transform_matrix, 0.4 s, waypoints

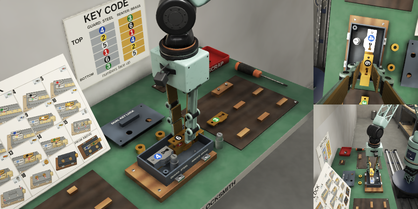R 811 120 86, 0 0 -100, 86 -52 0, 35. Base. Camera 619 887 750, 26 -77 -59, -96 -26 -8
matrix: 0.518 0.855 -0.002 0.811 0.855 -0.518 -0.005 0.120 -0.005 0.001 -1.000 0.086; gripper: 0.035
base: 0.000 0.000 0.000

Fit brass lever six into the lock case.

matrix: 0.510 0.860 -0.003 0.811 0.860 -0.510 -0.005 0.119 -0.006 0.000 -1.000 0.081; gripper: 0.021
